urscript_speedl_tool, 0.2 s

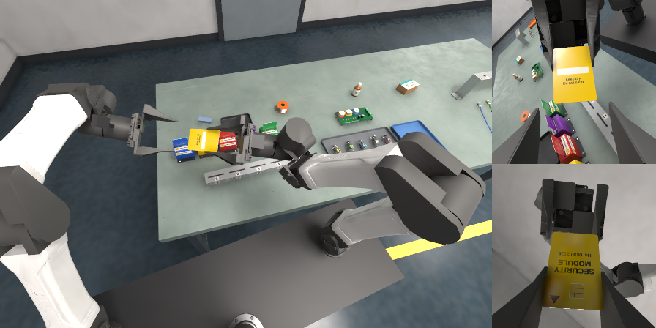R -87 414 331, -98 -21 0, -11 50 -86, 53. L -183 402 340, 92 38 8, -13 50 -86, 70. Camera 1493, 0 84 54, 100 0 0

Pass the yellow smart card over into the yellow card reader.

speedl(in_tool([0.000, 0.000, 0.000, 0.00, 0.00, 0.00]), a=5) # right
rq_move(85) # right
speedl(in_tool([-0.004, 0.004, 0.010, 0.03, -0.02, -0.03]), a=5) # left
rq_move(17) # left
